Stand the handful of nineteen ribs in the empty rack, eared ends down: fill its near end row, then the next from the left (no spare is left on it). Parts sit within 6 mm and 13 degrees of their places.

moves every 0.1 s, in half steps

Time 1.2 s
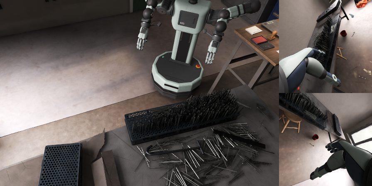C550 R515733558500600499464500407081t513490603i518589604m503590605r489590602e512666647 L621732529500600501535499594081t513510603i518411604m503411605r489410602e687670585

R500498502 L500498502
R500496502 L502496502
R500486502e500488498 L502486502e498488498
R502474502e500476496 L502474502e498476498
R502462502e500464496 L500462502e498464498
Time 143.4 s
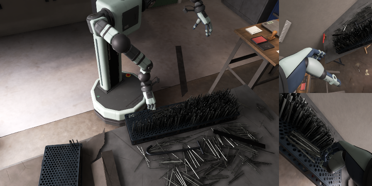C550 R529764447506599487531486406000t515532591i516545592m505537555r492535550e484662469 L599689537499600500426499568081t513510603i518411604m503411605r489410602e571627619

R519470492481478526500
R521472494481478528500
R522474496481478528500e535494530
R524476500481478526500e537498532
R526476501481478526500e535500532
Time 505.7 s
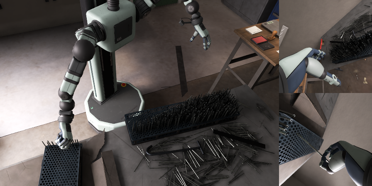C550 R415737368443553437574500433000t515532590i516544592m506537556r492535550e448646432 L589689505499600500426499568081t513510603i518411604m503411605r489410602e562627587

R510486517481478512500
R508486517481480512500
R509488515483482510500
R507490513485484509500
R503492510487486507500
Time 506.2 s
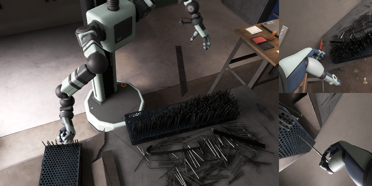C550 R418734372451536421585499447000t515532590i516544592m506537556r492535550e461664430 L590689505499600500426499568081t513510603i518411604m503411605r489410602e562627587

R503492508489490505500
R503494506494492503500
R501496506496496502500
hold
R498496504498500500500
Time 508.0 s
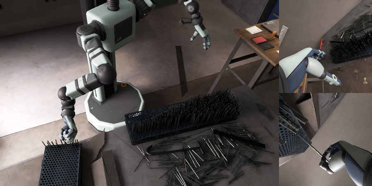C550 R420736375454527416588499452000t515532590i516544592m506537556r492535550e468679432 L590689505499600500426499568081t513510603i518411604m503411605r489410602e562627588

R506528521494500503500
R504528518
R502526516498500502500
R502524516498500502500
R503524514
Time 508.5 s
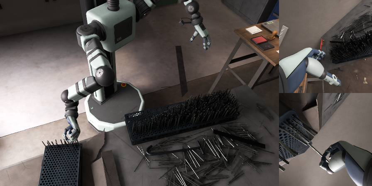C550 R421743379453524415588499452000t515532590i516544592m506537556r492535550e466682431 L589689505499600500426499568081t513510603i518411604m503411605r489410602e562627588

R503522512
R501518508
R501512506
R500506504
R500502504
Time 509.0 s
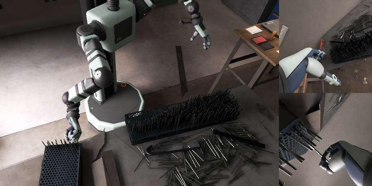C550 R422747381453523415587499452000t515532590i516544592m506537556r492535550e465684431 L590689505499600500426499568081t513510603i518411604m503411605r489410602e562627588

hold
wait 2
R500502504
R499504506
R499506508
R499504508
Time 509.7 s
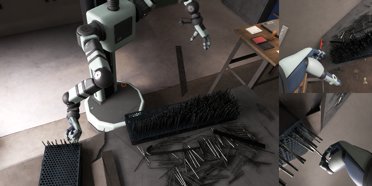C550 R422748381453524415587499452000t515532590i516544592m506537556r492535550e464684431 L590689505499600500426499568081t513510603i518411604m503411605r489410602e562627588

R499502506
hold
hold
R498502502
hold
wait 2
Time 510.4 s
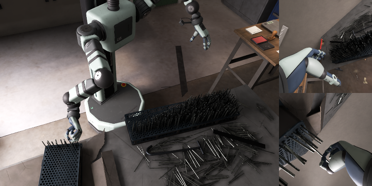C550 R422749382453523415587499452000t515532590i516544592m506537556r492535550e465685431 L590689505499600500426499568081t513510603i518411604m503411605r489410602e562627588

R500502498
R498506496
R498506496
R498506496
R500506498
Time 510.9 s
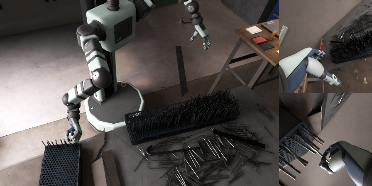C550 R422750381453523415587499452000t514532590i516545592m506537556r492535550e463684430 L590689505499600500426499568081t513510603i518411604m503411605r489410602e562627588

hold
R498504502
R498506502
hold
hold
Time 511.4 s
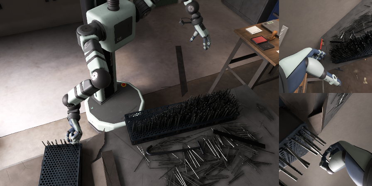C550 R422751381453523415587499452000t514532590i516545592m506537556r492535550e461684430 L590689505499600500426499568081t513510603i518411604m503411605r489410602e562627588

R500502502
hold
hold
R498498502
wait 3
R498496504
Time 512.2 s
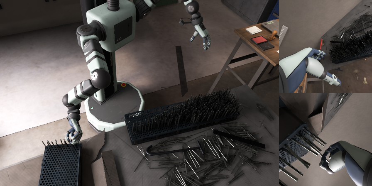C550 R422751381453524415587499452000t515532590i516545592m506537556r492535550e461685430 L590689505499600500426499568081t513510603i518411604m503411605r489410602e562627587

R497496508
R497496510
R497498508
R497500506
R500504504
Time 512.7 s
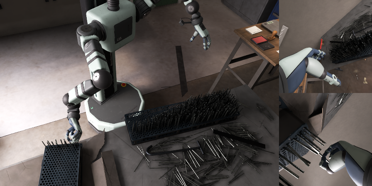C550 R421751382453524415587499452000t515532590i516545592m506537556r492535550e463686430 L590689505499600500426499568081t513510603i518411604m503411605r489410602e562627588

R500506502
R500504502
R498504502
hold
hold
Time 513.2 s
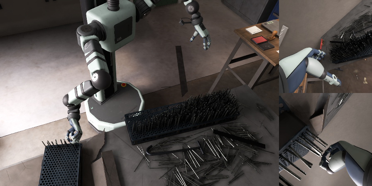C550 R421753382453524415587499452000t515532590i516545592m506537556r492535550e462687430 L590689505499600500426499568081t513510603i518411604m503411605r489410602e562627588

R500498502
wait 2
R500500504498500502500
R501500506496500502500
R501500506494500501500
R503500506494500503500
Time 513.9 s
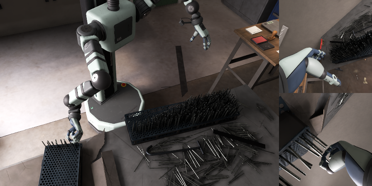C550 R422753383453520414587499452000t515532590i516545592m506537556r492535550e462687430 L590689505499600500426499568081t513510603i518411604m503411605r489410602e562627588

R501500506496500504500
R501500506496500504500
R501500508496500502500
R503500506494500501500
R503502506496500504500
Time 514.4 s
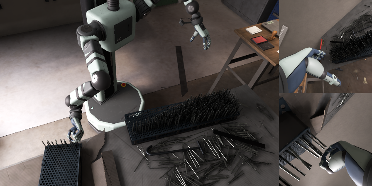C550 R423753384452515413587499452000t515532590i516545592m506537556r492535550e461688430 L590689505499600500426499568081t513510603i518411604m503411605r489410602e562627588

R501502506496500504500
R500502504496500502500
R500504504496500502500
R502504504
R502502504498500502500
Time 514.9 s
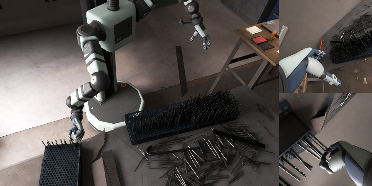C550 R423754385452512413587499451000t515532590i516545592m506537556r492535550e460689430 L589689505499600500426499568081t513510603i518411604m503411605r489410602e562627588

R500500502
hold
hold
R500500502
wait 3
R498500502
R496502500
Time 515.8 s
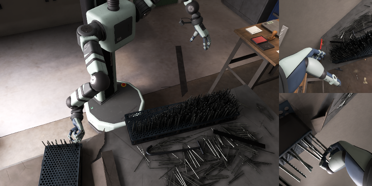C550 R423755385452511413587499451000t515532590i516545592m506537556r492535550e460690430 L590689505499600500426499568081t513510603i518411604m503411605r489410602e562627588

hold
Rt501503498i500498499
Rt500501500i500499500
Rt500499500i500501500
hold
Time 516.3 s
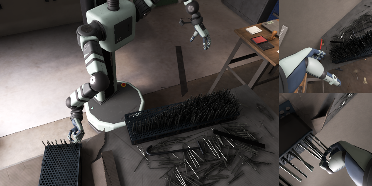C550 R423755385452511413587499451000t515532590i516545592m506537556r492535550e459690430 L590689505499600500426499568081t513510603i518411604m503411605r489410602e562627588

Rt500499500i500502500
Rt500498500i500502500
Rt501496500i500503500
Rt500492500i499508500m500500502r500500502
Rt501491500m500500504r500499504
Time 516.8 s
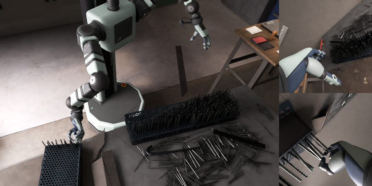C550 R423755385452511413587499451002t515528590i516549592m506537556r492535550e459690430 L590689505499600500426499568081t513510603i518411604m503411605r489410602e562627588

Rt500492500m500500505r500499504
Rt500494500r500499504
Rt500497500m499500503
hold
R498494502t500503500
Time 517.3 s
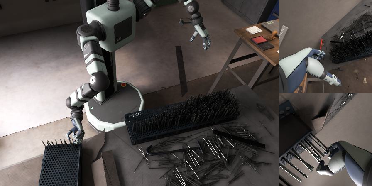C550 R423755385452511413587499451013t514519590i515554592m505536562r492533555e459690430 L590689505499600500426499568081t513510603i518411604m503411605r489410602e562627588

R498490502t500504500
R500482502t500504500
R500474502t500503500
R500474502t500502500
R500480502
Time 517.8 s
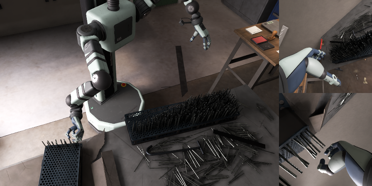C550 R423751385452512413587499452009t514524590i515554592m505536562r492533555e462687430 L590689505499600500426499568081t513510603i518411604m503411605r489410602e562627587

Rt500501500
hold
R498498502
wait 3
R500498500
R498498498 B499501500
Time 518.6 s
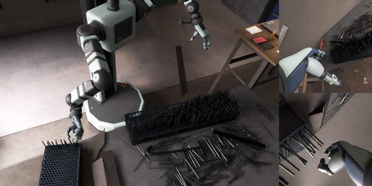C550 R423749385452511413587499451008t514525590i515554592m505536562r492533555e463687430 L590689505499600500426499568081t513510603i518411604m503411605r489410602e562627588

R497498494 B499503500
R497498492 B498505500
R497498490 B497506500
R497498488 B496508500
R493498485 B496509500
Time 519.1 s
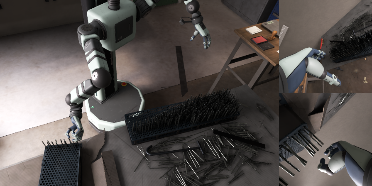C550 R423750384452511413587499451008t514525590i515554592m505536562r492533555e461685432 L590689508499600500426499568081t513510603i518411604m503411605r489410602e563627590

R494498481 B495510500
R494498479 B495511500
R492498477 B494512500
R492498475 B494513499
R493500473500498500500 B493514499
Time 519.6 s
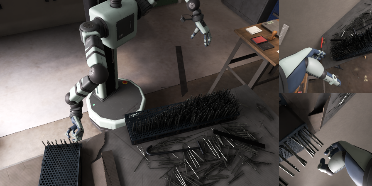C550 R423750384452511413587499451008t514525590i515554592m505536562r492533555e458683436 L592689514499600500426499568081t513510603i518411604m503411605r489410602e565627596

R491498473 B493515500
R491498471 B493515500
R493498471 B493516500
R493498471 B493516500
R493498471500500498500 B493515500
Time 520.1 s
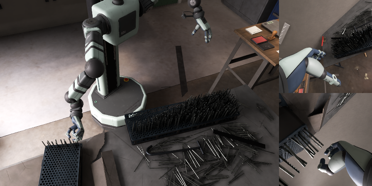C550 R424750385452511413588499452008t514525590i515554592m505536562r492533555e453680443 L595689522499600500426499568081t513510603i518411604m503411605r489410602e568627605

R491498471 B493515500
R491500471 B493515500
R493498473 B493515500
R492498475 B493514499
R492498475 B494513499
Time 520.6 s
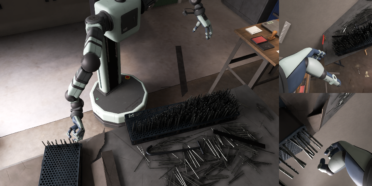C550 R424750385452511413588499452008t514525590i515554592m505536562r492533555e447678450 L598689530499600500426499568081t513510603i518411604m503411605r489410602e570627613

R494498477e470498499 B494511500
R494498479 B495510500
R494498483 B496510500
R495498485 B496509500
R499498488 B497507500
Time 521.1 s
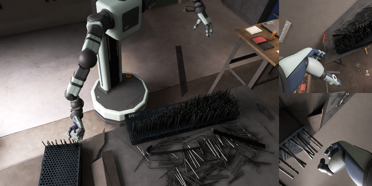C550 R424750385452511413588499452008t514525590i515554592m505536562r492533555e443678456 L599689536499600500426499568081t513510603i518411604m503411605r489410602e572627618

R497498492 B497505500
R497498494 B498503500
B499502500
hold
hold
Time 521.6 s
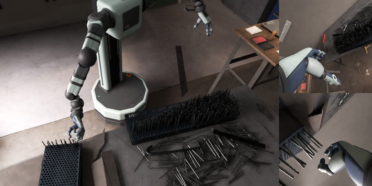C550 R424750385452511413587499452008t514525590i515554592m505536562r492533555e443678458 L600689538499600500426499568081t513510603i518411604m503411605r489410602e572627620

hold
hold
R503482508t500498500i499501500
R509464515500500498500t500495500i499505499
R525450529505502494500t499492500i498508499
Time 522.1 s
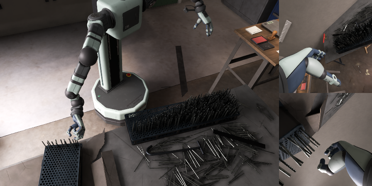C550 R425746386452512413588499452010t514523590i515555592m505536562r492533555e445675458 L600689537500600501426499568081t513510603i518411604m503411605r489410602e572627620

R540448540509506489500t499490500i499510499
R558462546516510479500t498489501i499511500
R568484547521512474500t499490504i499511504
R572496547523512472500t499489507i499509507e436432520
R574498547525510472500i500506506e409448523
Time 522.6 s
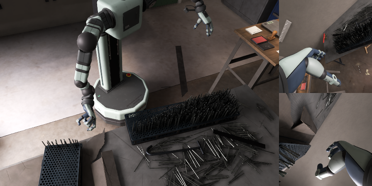C550 R439740397449533421582491443033t513509594i513572595m505537562r492533555e443655461 L600689538499600500426499568081t513510603i518411604m503411605r489410602e572627620

R574498547525510472500i500504503e393472526
R576498548523510472500t500498501i500502501e381504527
R576498546523512472500t500499500e379544524
R574496543523510474500e392582520
R561494538520508478500e424588513
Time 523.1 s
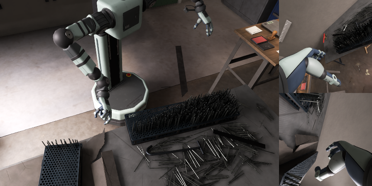C550 R459741409453561436573485433040t513503597i513576598m505537562r492533555e414660467 L600688538499600500426499568081t513510603i518411604m503411605r489410602e572627620

R545496531516508481500e470568503
R536496526514508485500e509534493
R541496530516508483500
R557496538520510478500
R566498545523512474500
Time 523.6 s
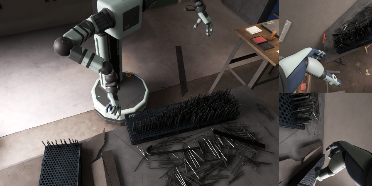C550 R472741418462577450564483425040t513503597i513576598m505537562r492533555e417667464 L600689538499600500426499568081t513510603i518411604m503411605r489410602e573627620

R570498547523514474500
R570498547523514474500
R568498545525514472500
R568498545525514472500
R568500545525512472500
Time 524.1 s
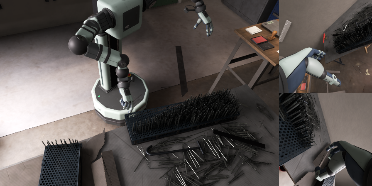C550 R491742430478593471551486415040t513503597i513576598m505537562r492533555e436661460 L600689538499600500426499568081t513510603i518411604m503411605r489410602e572627620

R570500547523512472500
R570500545523512472500
R568508545523512472500
R564520540525512472500e531520495
R559540536525512472500
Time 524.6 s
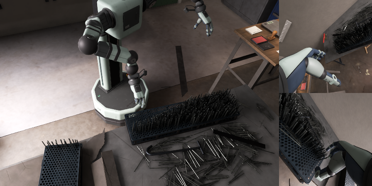C550 R510745442501600493538493408040t513503597i513576598m505537562r492533555e446661459 L600689538499600500426499568081t513510603i518411604m503411605r489410602e572627620

R553560531523512472500
R544572524521512474500
R535574515518510478500
R521562508512506483500
R510540505507502491500
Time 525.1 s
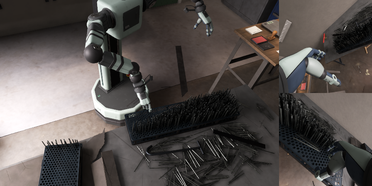C550 R522762447521597509529502404040t513503597i513576598m505537562r492533555e450672458 L600689538499600500426499568081t513510603i518411604m503411605r489410602e572627620

R504520504503502494500
R504510502502502496500
R502506502
hold
hold
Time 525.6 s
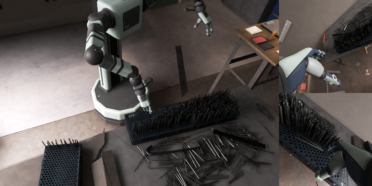C550 R523765448524597511528504404040t513503597i513576598m505537562r492533555e451674458 L600689538499600500426499568081t513510603i518411604m503411605r489410602e572627620

hold
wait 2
R502504498500492500500
R505510492500484500500
R505516486500476500500
R508520485500472500500
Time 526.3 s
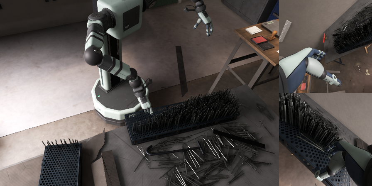C550 R524767446522597513538504407040t513503597i513576598m505537562r492533555e449675458 L600689538499600500426499568081t513510603i518411604m503411605r489410602e572627620

R508518485500474498500
R505514488500480498500
R503512494500488500500
R502512498
R500508500
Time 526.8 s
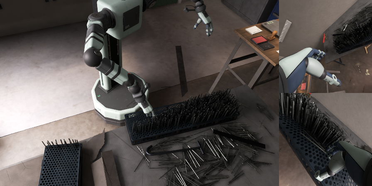C550 R525772443520597516552504414040t513503597i513576598m505537562r492533555e449677458 L600689538499600500426499568081t513510603i518411604m503411605r489410602e572627620

hold
R498500502
hold
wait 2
R500504502
R500508502
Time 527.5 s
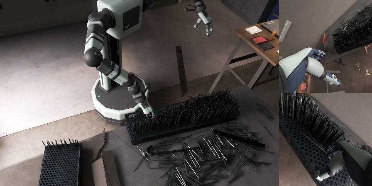C550 R525773444520597516551504414040t513503597i513576598m505537562r492533555e450678458 L600689538499600500426499568081t513510603i518411604m503411605r489410602e572627620

R498510502
R498506504500502498500
R497502506500504498500
R497502506500504500500
R497502506
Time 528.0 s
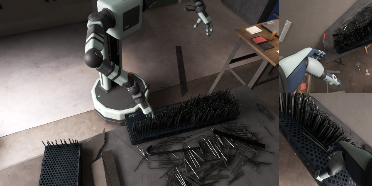C550 R525774444521596516550503413041t513503597i513576598m505537562r492533555e450679458 L600689538499600500426499568081t513510603i518411604m503411605r489410602e572627620

R499502508500504502500
R497502510500506500500e504508502
R497502512500508500500e502512502
R495502512502508500500e502506500
R497502512502508500500i500498501e508502501
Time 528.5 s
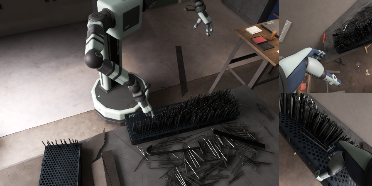C550 R525774446522596514545503411041t513503597i513577598m505537562r492533555e450680458 L600689538499600500426499568081t513510603i518411604m503411605r489410602e572627620

R497502514500510502500e512502499
R497502514500510502500
R497502514502510502500
R497502514502510500500
R496502516500510500500i500497500
